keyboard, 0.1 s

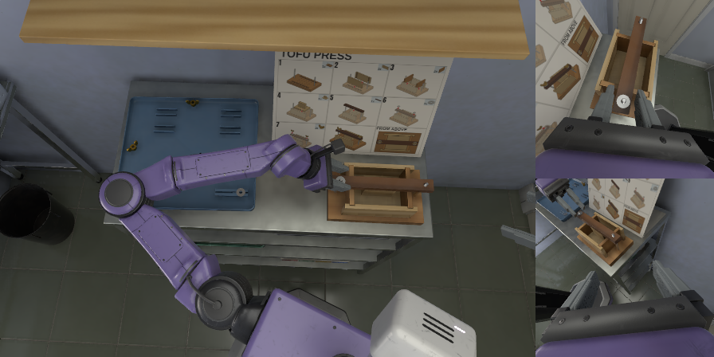R 540 840 226, -56 64 53, 69 0 72, 94. L 177 921 339, 71 70 2, 3 0 -100, 38. Base. Camera 1048, -1 94 35, 100 1 0

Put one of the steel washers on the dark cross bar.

L> a4 r4
